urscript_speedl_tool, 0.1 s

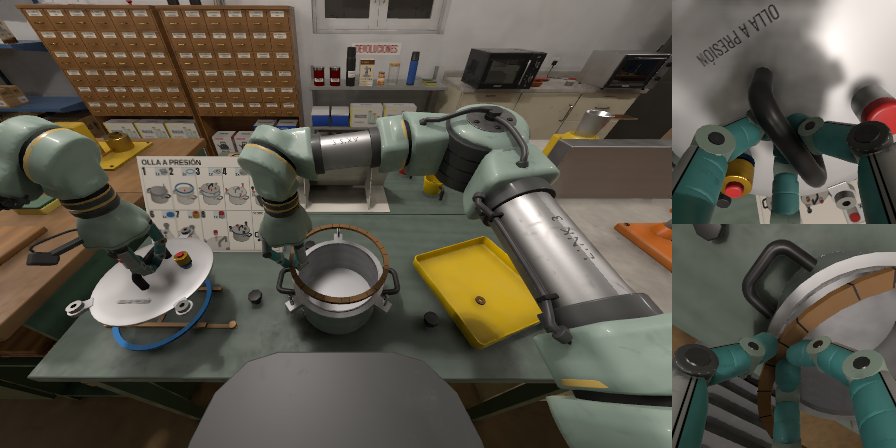R -92 388 302, 0 100 0, 99 0 16, 5, tips 0 -13 146, 6 7 145, -5 7 144. L -374 370 278, 0 100 0, -100 0 1, 0, tips 0 9 144, 5 -1 144, -4 -1 144. Base. Head 0 42. Camera 569, 0 68 74, 100 0 0

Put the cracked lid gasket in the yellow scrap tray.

speedl(in_tool([0.000, 0.000, 0.000, 0.00, 0.00, 0.00]), a=5) # right
rq_move(237) # right
set_thumb([0.000, 0.000, 0.000]) # right
set_index([0.000, 0.000, 0.000]) # right
set_middle([0.000, 0.000, 0.000]) # right
speedl(in_tool([0.000, 0.000, 0.000, 0.00, 0.00, 0.00]), a=5) # left
rq_move(166) # left
set_thumb([0.000, 0.000, 0.000]) # left
set_index([0.000, 0.000, 0.000]) # left
set_middle([0.000, 0.000, 0.000]) # left
set_base([0.000, 0.000, 0.00])
set_head([0.00, 0.00])
